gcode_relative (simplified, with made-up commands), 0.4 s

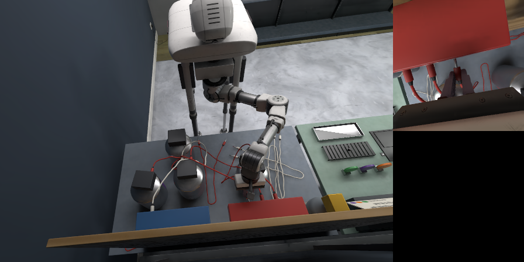R 821 66 1075, 27 0 -96, -1 -100 0, 15. Base. Camera 1007 -96 1910, -54 -3 -84, 8 99 -9

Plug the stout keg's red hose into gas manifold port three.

G91 G1 X21.3 Y0.0 Z-0.5 A0.0 B0.0 C0.0 S0.4
